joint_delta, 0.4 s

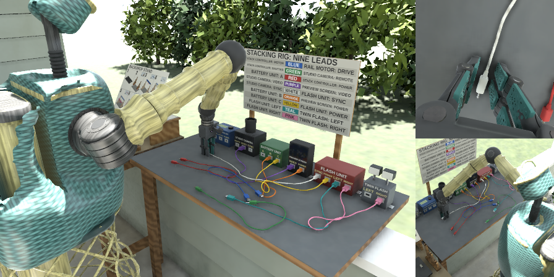R joints 113 5 43 91 -60 -49 -28, 751 78 19, 0 0 -100, -100 -4 0, 27. Torso joints 657. Base. Camera -338 -1051 739, 64 67 -38, 71 -70 -2

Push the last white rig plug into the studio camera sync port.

R500500500500500500500473
